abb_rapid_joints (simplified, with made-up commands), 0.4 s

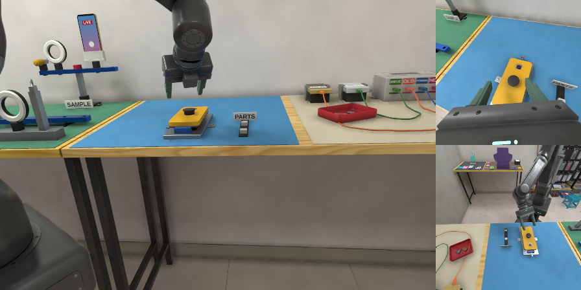R joints 8 28 92 57 51 82, 561 39 973, 41 60 -68, 83 -56 0, 72. Torso joints 417. Camera 23 -518 1100, 72 61 -35, 63 -78 -6
MoveAbsJ [8.2,28.5,92.0,56.9,51.5,81.7], v10, fine, tool0;
g_MoveTo 72.2;
Set_torso [417.0];

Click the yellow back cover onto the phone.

MoveAbsJ [11.9,23.8,94.9,56.4,55.6,81.0], v150, fine, tool0;
g_MoveTo 80.2;
